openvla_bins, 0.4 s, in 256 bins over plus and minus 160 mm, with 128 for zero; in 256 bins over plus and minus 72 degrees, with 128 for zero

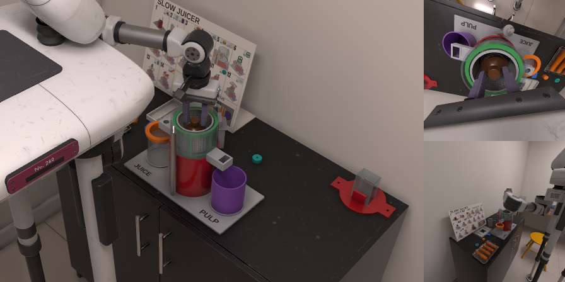R -44 -59 1632, -4 75 66, -97 -19 15, 36. Base. Camera 1267, 5 -75 -66

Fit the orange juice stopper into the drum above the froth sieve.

116 84 115 128 130 130 83 128 128 128
